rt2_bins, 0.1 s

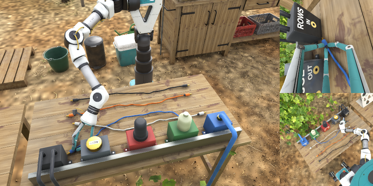R 753 -558 773, 49 -56 -67, -44 50 -75, 12, tips 0 -15 199, 12 4 199, -8 3 199. Base. Camera 1380 -362 1705, -70 16 -69, 24 97 -1

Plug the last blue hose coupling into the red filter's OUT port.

0 128 128 135 128 128 128 255 128 128 128 128 128 128 128 128 128 128 128 128
